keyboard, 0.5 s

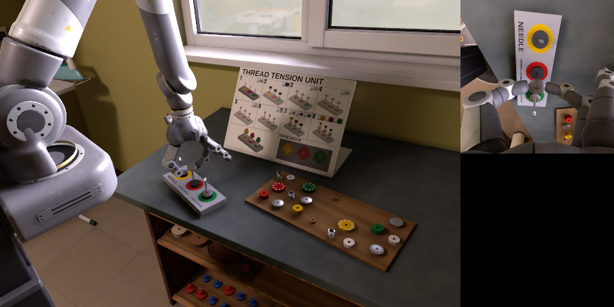R -165 564 866, 0 100 0, 79 0 61, 28, tips 0 -28 158, 30 111 168, 0 23 160, -30 114 166. Camera 1406, -5 51 86, 100 9 0

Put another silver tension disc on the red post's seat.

> f44 x3 middle 0 1 1
